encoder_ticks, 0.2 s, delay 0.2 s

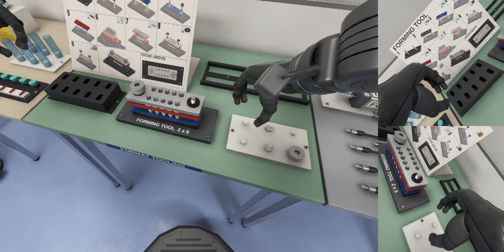R joints 124 55 -89 136 81 -76 65, 404 -131 111, 0 1 -100, 94 35 0, 52, tips 15 13 124, 24 80 125, 6 80 125, -10 40 66, -22 39 60. L joints 126 73 -91 88 108 -73 -15, 530 392 181, 7 -4 -100, -84 53 -8, 18, tips 15 -30 125, 24 -63 126, 6 -63 125, -10 -40 66, -21 -39 60. Torso joints 175. Camera 160 1 395, 58 0 -82, 0 -100 0
3454,2670,1030,3590,2966,1179,2783,52,15,13,124,24,80,125,6,80,125,-10,40,66,-22,39,60,3476,2875,1013,3053,3272,1215,1883,18,15,-30,125,24,-63,126,6,-63,125,-10,-40,66,-21,-39,60,175

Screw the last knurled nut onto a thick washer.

3391,2894,1046,3627,3074,1298,2392,52,15,13,124,24,80,125,6,80,125,-10,40,66,-21,39,59,3476,2874,1013,3052,3271,1215,1883,18,15,-30,124,24,-63,126,7,-64,125,-10,-40,66,-21,-39,60,175
